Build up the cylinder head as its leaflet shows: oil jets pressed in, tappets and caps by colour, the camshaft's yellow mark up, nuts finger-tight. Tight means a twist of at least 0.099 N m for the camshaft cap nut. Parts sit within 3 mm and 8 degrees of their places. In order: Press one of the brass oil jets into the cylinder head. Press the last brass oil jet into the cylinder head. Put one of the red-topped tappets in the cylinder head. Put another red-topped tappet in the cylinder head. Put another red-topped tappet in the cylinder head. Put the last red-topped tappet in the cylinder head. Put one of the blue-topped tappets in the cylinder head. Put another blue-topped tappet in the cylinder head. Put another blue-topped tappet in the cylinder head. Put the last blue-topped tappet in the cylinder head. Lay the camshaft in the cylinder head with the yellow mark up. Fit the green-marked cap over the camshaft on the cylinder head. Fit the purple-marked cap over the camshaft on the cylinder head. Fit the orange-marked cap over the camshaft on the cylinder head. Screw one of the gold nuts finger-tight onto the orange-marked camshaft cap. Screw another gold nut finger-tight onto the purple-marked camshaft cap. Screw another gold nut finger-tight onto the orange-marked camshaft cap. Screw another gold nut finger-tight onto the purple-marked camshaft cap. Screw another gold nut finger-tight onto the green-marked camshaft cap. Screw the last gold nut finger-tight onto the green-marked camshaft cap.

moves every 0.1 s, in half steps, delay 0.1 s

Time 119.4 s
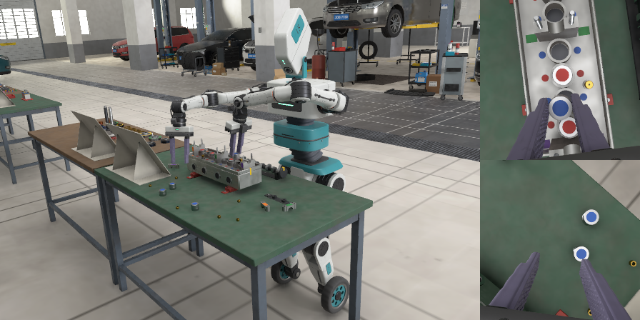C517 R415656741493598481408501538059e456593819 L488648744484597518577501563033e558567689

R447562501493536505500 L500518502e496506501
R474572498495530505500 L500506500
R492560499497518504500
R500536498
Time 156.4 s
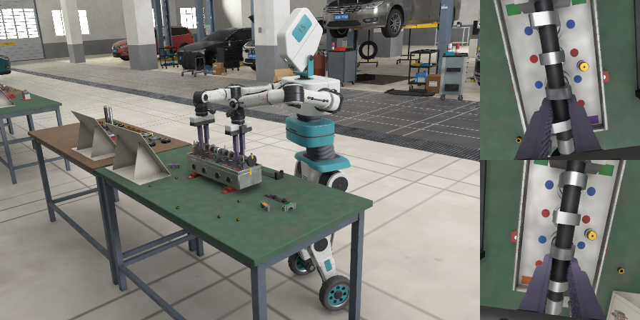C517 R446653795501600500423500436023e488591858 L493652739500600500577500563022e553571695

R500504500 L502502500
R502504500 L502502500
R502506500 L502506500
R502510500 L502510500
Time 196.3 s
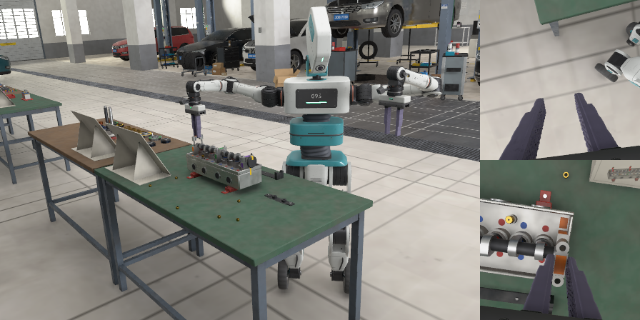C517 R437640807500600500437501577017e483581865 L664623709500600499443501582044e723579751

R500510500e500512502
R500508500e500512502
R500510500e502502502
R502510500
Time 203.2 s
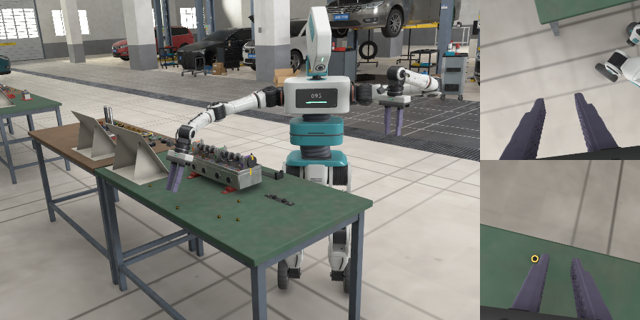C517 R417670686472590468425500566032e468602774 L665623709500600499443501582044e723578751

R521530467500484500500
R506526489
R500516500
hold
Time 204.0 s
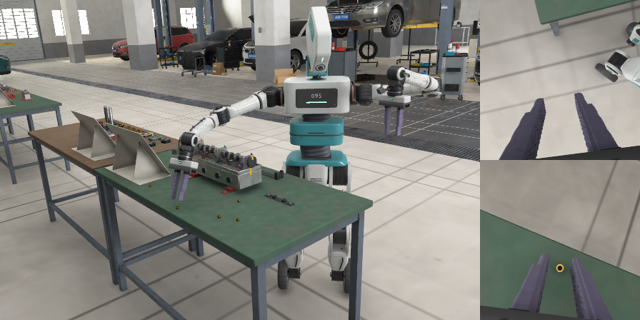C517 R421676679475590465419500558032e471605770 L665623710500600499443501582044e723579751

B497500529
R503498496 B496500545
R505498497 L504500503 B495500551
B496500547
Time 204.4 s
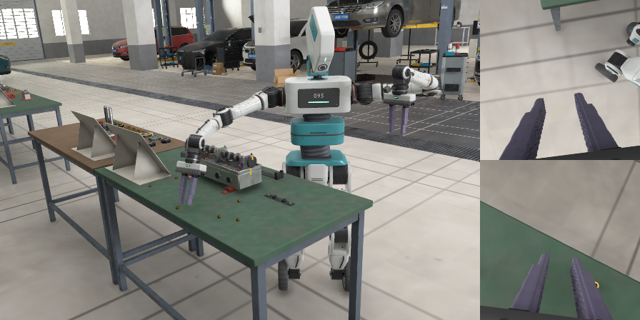C517 R441676658480590462412500547032e477605756 L678623721500600499433500574044e729579768

B497500534
R498500502 B499500515
R495500503 L498500498
hold
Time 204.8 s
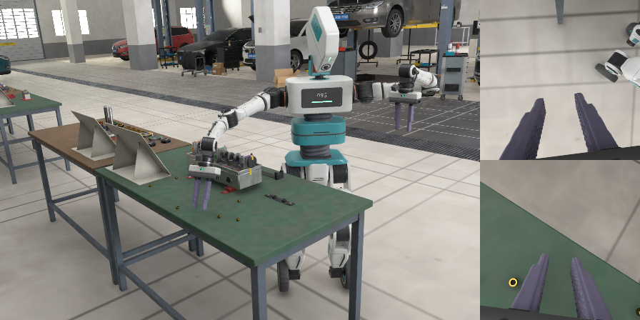C517 R448676652482590461410500543032e480605750 L682623725500600499429501571044e732579777

hold
L500500500
hold
hold
R498484502
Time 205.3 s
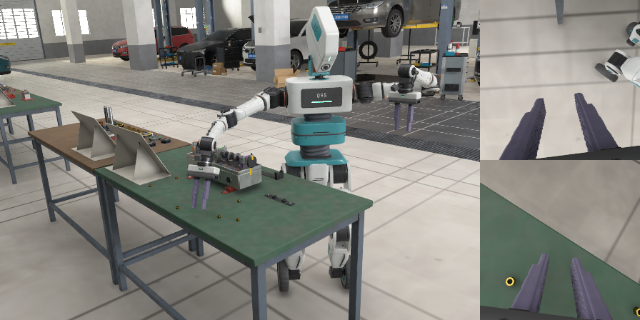C517 R447676653482590461410500543032e480605750 L682623725500600499430501571044e732578776

R493468509
R472468528500494500500
R448478549500488500500
R437490562500484500500
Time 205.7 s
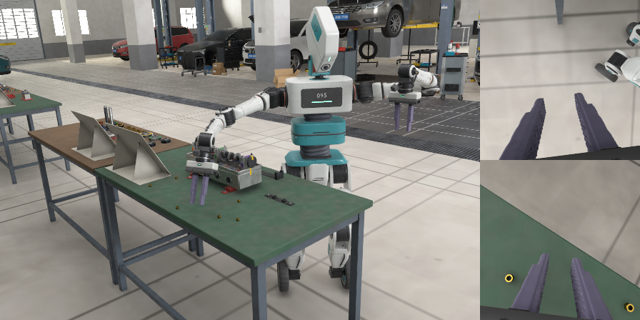C517 R441670659483590461408500539032e474602757 L682623725500600499430500571044e732578776

R434498565500484500500
R434500565500484498500
R434502565502484498500
R443514557502486500500
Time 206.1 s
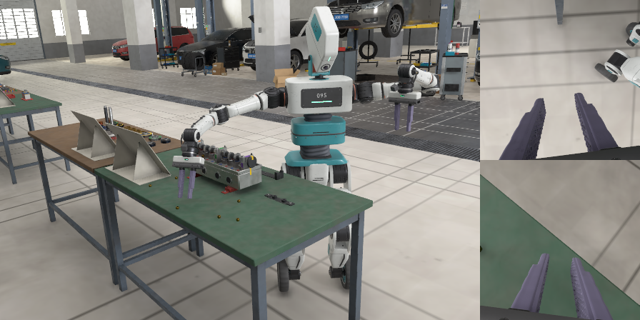C517 R429670671488590459404500529032e468602767 L682623725500600499430500571044e732579776

R455528544500488500500
R474532525
R491526509
R500514500
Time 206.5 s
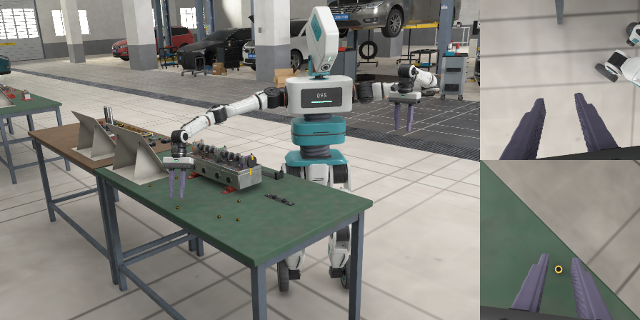C517 R421675679491591458402501522032e468604770 L682623725500600499430501571044e732579776

hold
hold
hold
R500510500500498502500
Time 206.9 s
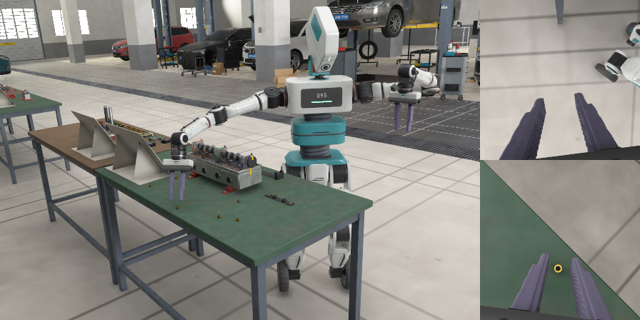C517 R421676679491591459402500522032e468604769 L682623725500600499430501571044e732578776

R500522500500496502497
R502536500502496500500
R502540500502496500500
R500532498500496500495
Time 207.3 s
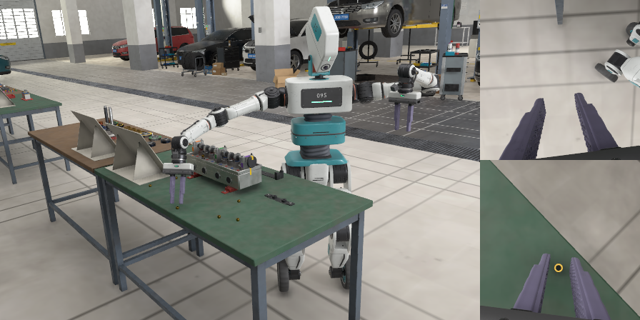C517 R421683679492591459402500519029e469607767 L682623725500600499430501571044e732578776

R500520500
R500510502
hold
hold
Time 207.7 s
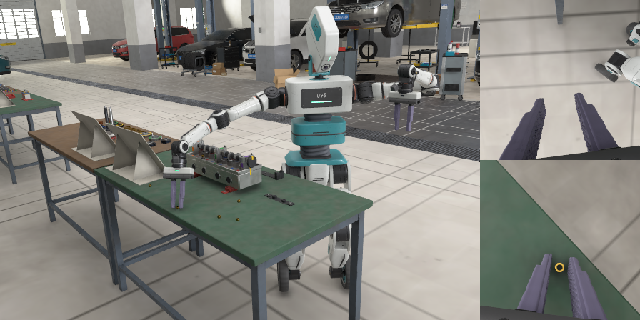C517 R421686680492591459402500518024e470608766 L682623725500600499430501571044e732578776

R500500498500500500476
hold
R500500500
hold
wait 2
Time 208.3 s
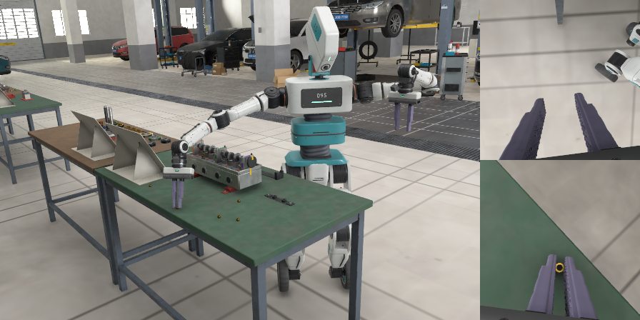C517 R421686679492591459402500518012e470608766 L682623725500600499430501571044e732578776

R500482500
R502460500
R509434505500496500500e477462531
R519414509500494500500
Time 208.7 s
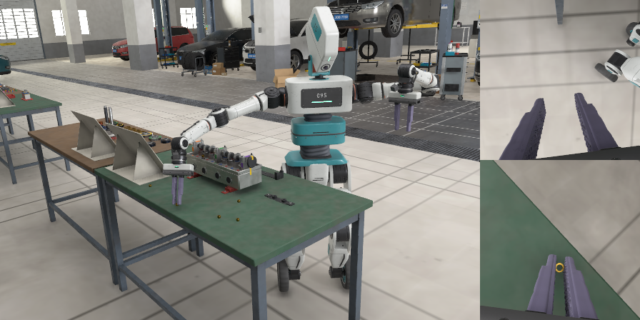C517 R422678679492591458401499517012e468604770 L682623725500600499430501571044e732579776

R532408517500492500500
R544412518500490500500
R549418521500490498500
R555422524500492498500
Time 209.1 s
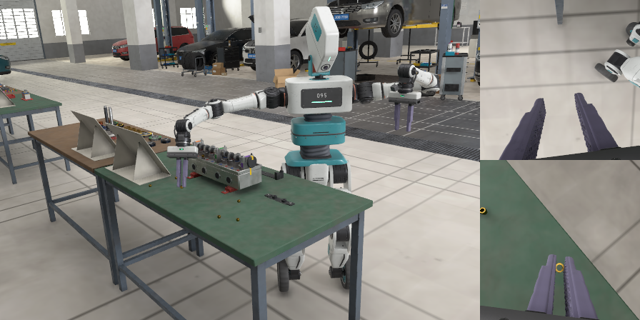C517 R432656684494591458401499510012e463596781 L682623725500600499430501571044e732579776

R559424527500492498500
R564428529500490498500
R568432530500490498500
R572438533502490498500
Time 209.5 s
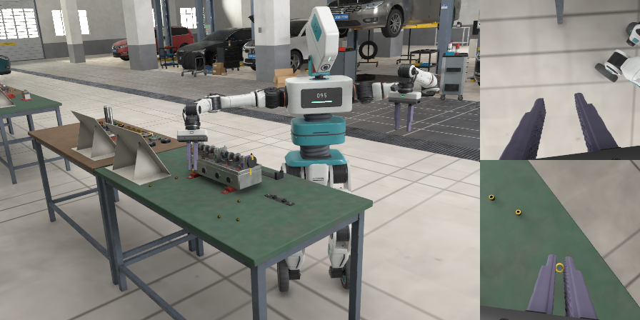C517 R444643690497590457400499505012e461591792 L682623725500600499430501571044e732579776

R576444533502490498500
R580452536500490498500
R583458538500490498500
R587464539500490498500
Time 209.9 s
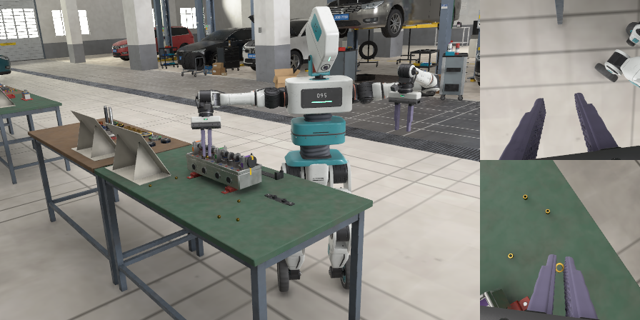C517 R464631698500590457400498497012e460588799 L682623725500600499430501571044e732579776

R591472539500490498500
R591482539502490498500
R586488537502492498500
R578494533500492498500
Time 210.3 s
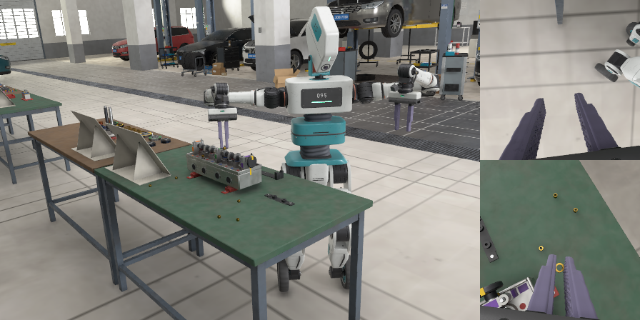C517 R481627706502591458400498492012e460586804 L682623725500600499430501571044e732579776

R557498524
R534500515
R517500507
hold
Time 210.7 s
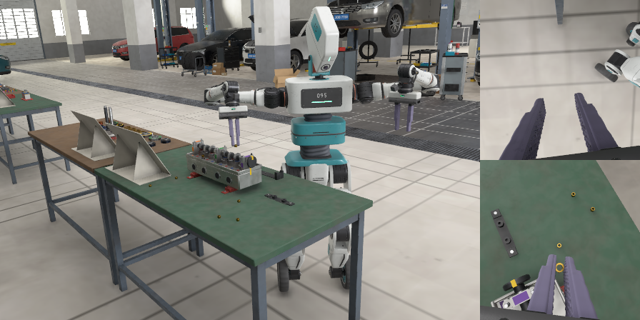C517 R489627710503590458401499490012e460586805 L682623725500600499430501571044e732579776

hold
hold
B497500499
B490500498
B479500496
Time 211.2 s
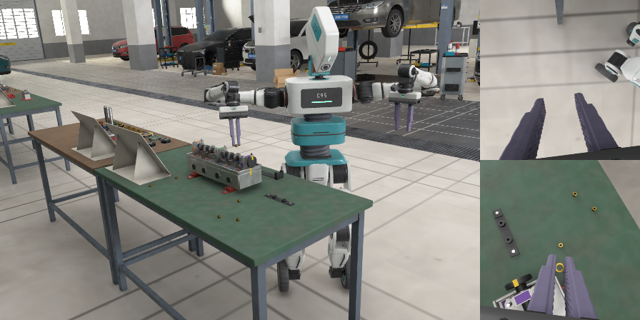C517 R489627711503591458401499490012e460586807 L681623726500600500430500571044e732579778

B468500494
R499498504 B457500493
B449500492
B443501490
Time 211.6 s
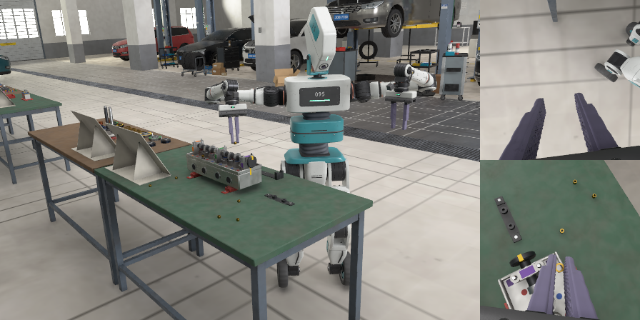C517 R488627728503591458400499492012e461586828 L680623739500600500431500572044e731579793

B438501489
B435501488
B434501488
B436501488
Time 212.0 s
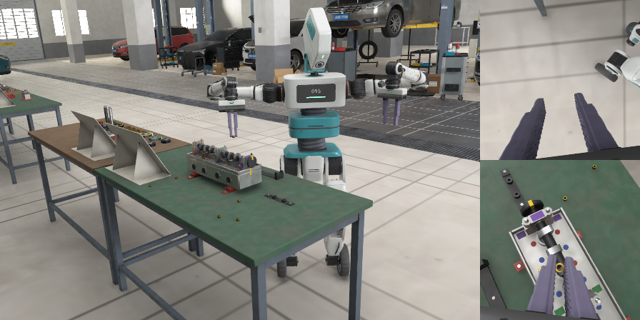C517 R486627764501590457400499496012e462586861 L678623768500600499434501575044e731579816

B439500489
B444500490
B450500491
B458501493
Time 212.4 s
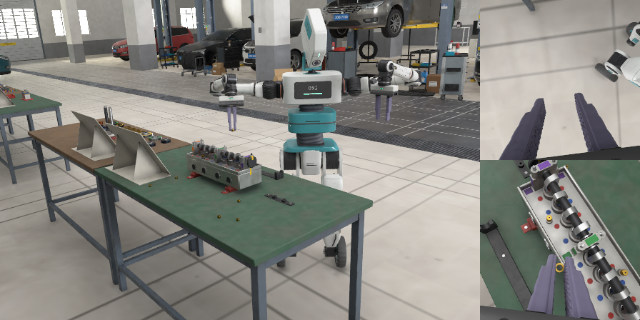C517 R485627790500590457400499498012e464586890 L677623788500600499436501577044e732579837

B468501495
B479500496
R501502496502500498500 B490500498
B501500496
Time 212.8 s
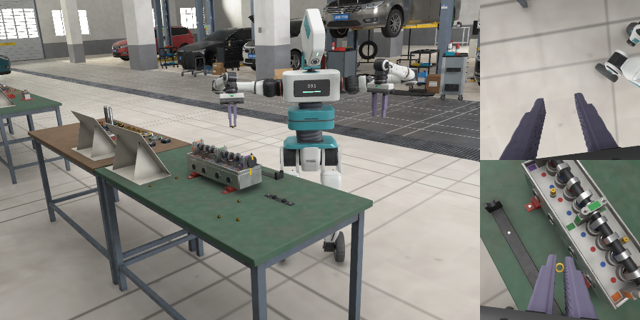C517 R485626804499590457400499500012e466586902 L678623800500600499437501578044e733579846

B512500487
B521499475
R496502499 B530499463
L496500497 B538498453
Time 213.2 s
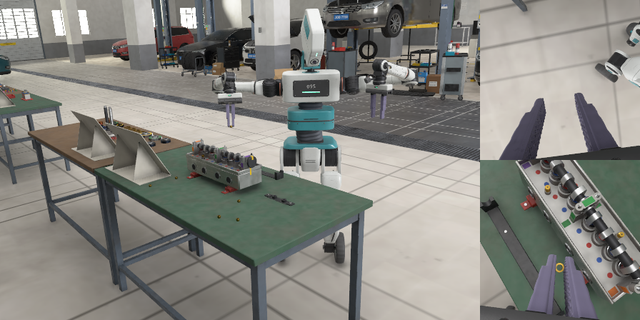C517 R478627804497591458400500507012e465586903 L669623786500600499443501582044e728579828

B546498444
B552497437
R498502500 B557496431
B561496426
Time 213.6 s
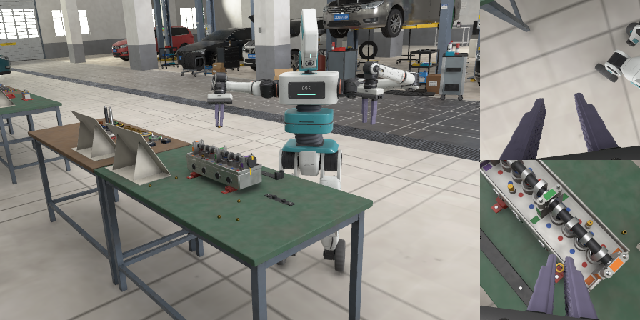C517 R461627807490591459403500523012e465586907 L648623758500600499457500590044e708578784

L498500500 B563496423
B563495423
L498500500 B562495425
B559496428
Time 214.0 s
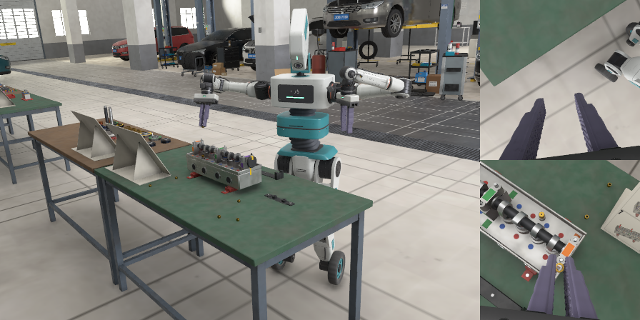C517 R435627817480591463412500547012e465586912 L603623721500600500482500598044e673578736

B555497432
B550497439
B543497447
L502498502 B535498456
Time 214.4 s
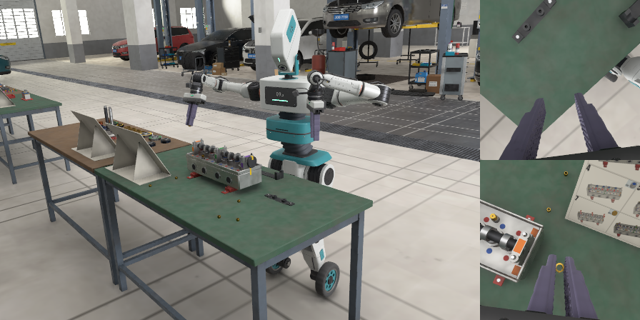C517 R419627828473591467422500563012e467586916 L565623702500600500501500600044e637578703

L504498503 B526499467
R504498499 B517500479
L504500501 B508500490
R502498498 L504500501
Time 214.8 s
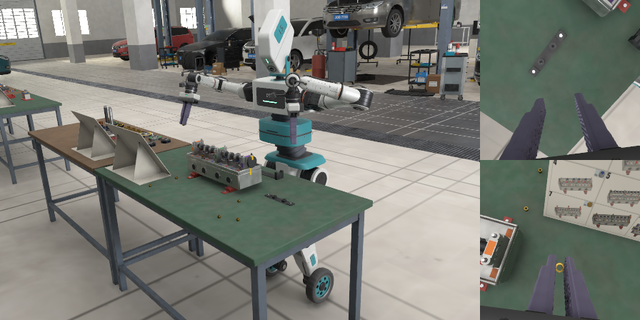C517 R414627833471591469427500568012e467586918 L551623698500600500508500600044e622578693

hold
hold
hold
R512502488
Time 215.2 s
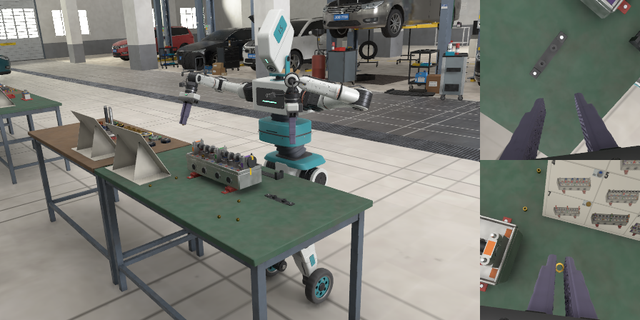C517 R414627833471591469427500569012e467586918 L551623698500600499508501600044e623579694

R530502476500496500500
R546502460500480500500
R558502450500462500500
R565504445500450500500
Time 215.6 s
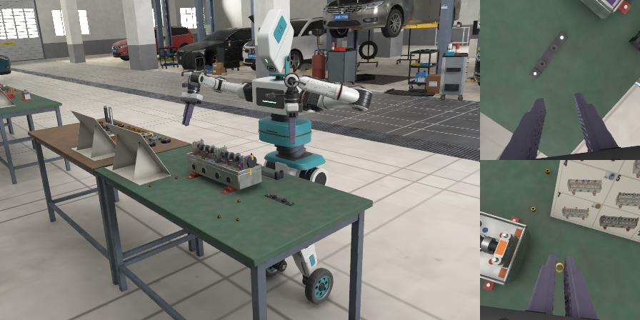C517 R423627825475591466418499557012e464587916 L551623698500600499508501600044e623579693

R564504447500448498500
R564510447498448498500
R562518450498450500500
R548536460498462500500
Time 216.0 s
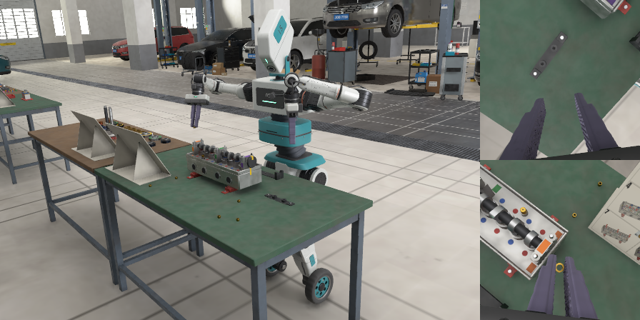C517 R435629814489591459403500526012e459589911 L551623698500600499508501600044e623579693

R532550474500474500500
R516546488
R505532497500496500500
R502516500
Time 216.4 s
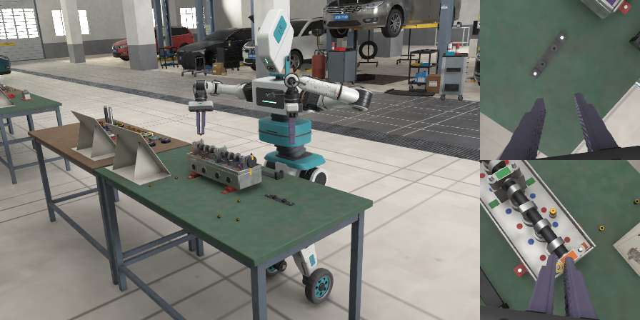C517 R441638809496591458400500510012e458590910 L551623698500600499508501600044e623579693

hold
hold
hold
R498502500
R498508500500502500500
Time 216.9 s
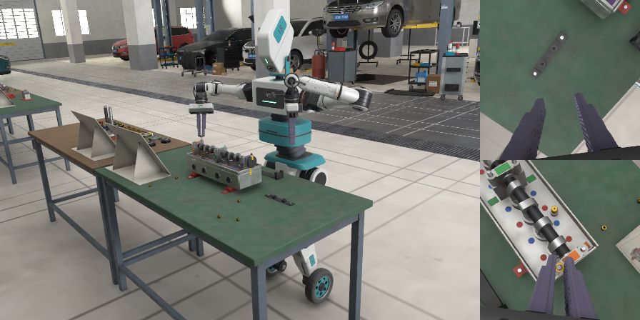C517 R441640809496591458400500509012e458590910 L551623698500600499508501600044e623579693

R500510500
R502510500
R500510500
R500510500
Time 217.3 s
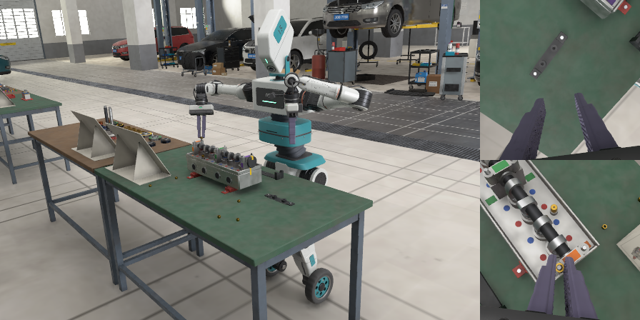C517 R441642809496591458400500510012e459590910 L551623698500600499508501600044e623579693

R500510502
R500510502
R500514502500500500500
R500500500
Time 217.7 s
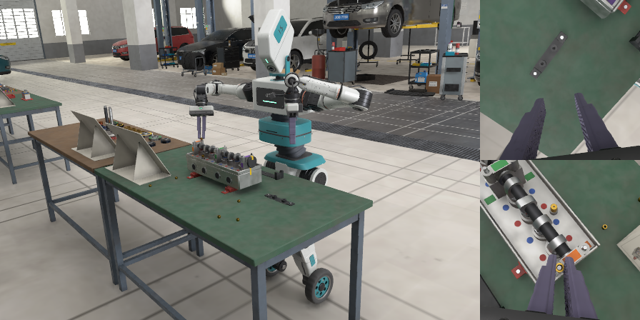C517 R441642809495590457400499510012e459590911 L551623698499600499508501600044e623579693

hold
hold
hold
hold
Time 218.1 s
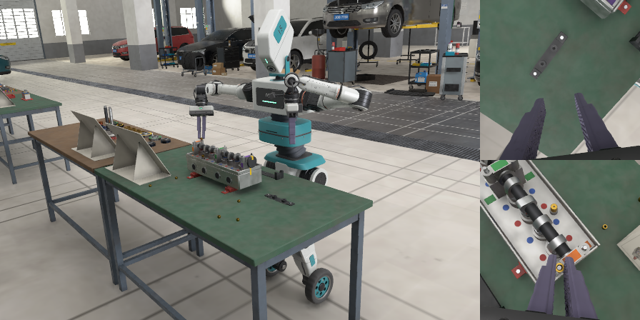C517 R441642809495590458400500510012e459590911 L551623698500600499508501600044e623579693

hold
R500500502500500500510
hold
hold
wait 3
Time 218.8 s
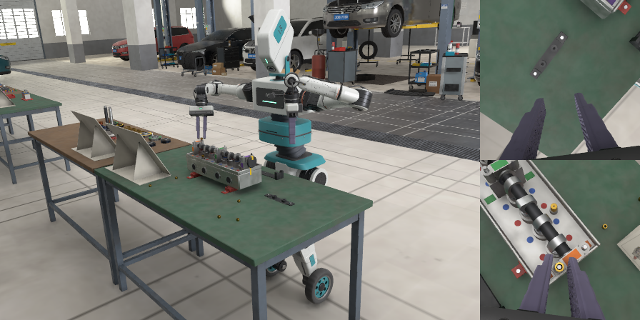C517 R441642809496591458400500510022e459590911 L551623698500600499508501600044e623579693

R500500500502496500500
R502502500510468501500
R504502499518436503500
R504502499522422503500
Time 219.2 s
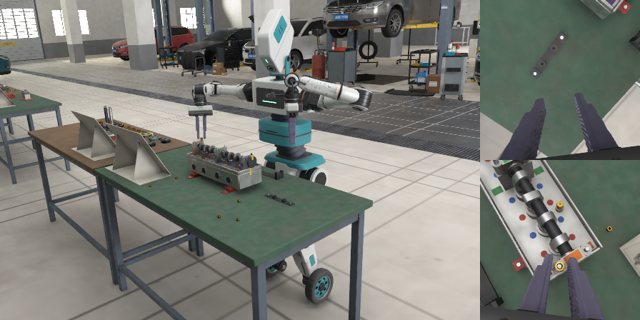C517 R442643810504593464401499486022e455593906 L551623698500600499508501600044e623579693

R504502503521422507500
R503502505521422511500
R501502506520422515500
R499502504518422517500
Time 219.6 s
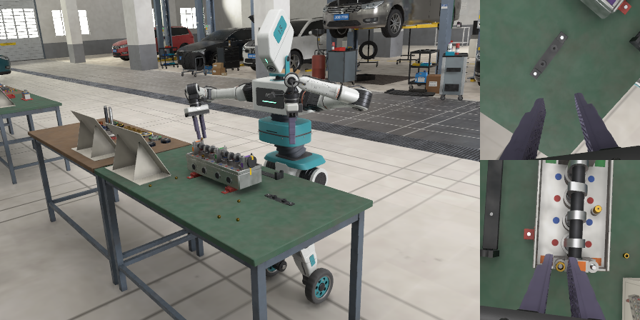C517 R442643810513598485427499432022e445598891 L551623698500600499508501600044e623579693

R497502504514422518500e480502457
R497502504509422522500
R497502504507422521500
R498502502504422515500
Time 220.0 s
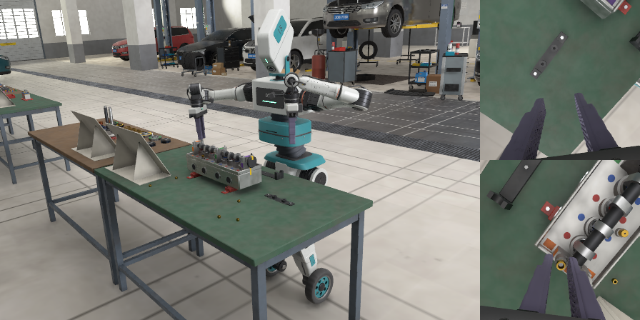C517 R442643811501600499485500401022e442598884 L551623698500600499508501600044e623579693

R498500500501422504500
R500500500500422500500
R500500500500426500478
R500500500500454500500
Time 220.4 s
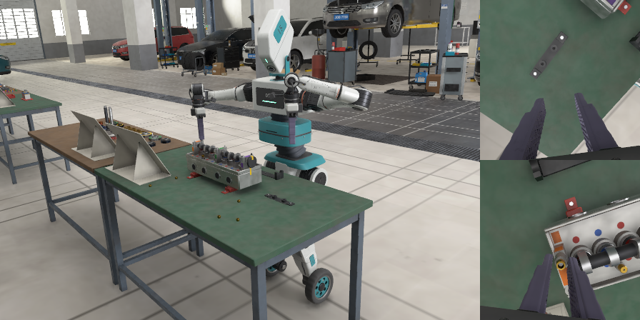C517 R441643811500600500535500406022e441599882 L551623698500600499508501600044e623579693

R500500500
hold
hold
R500500502500500500500
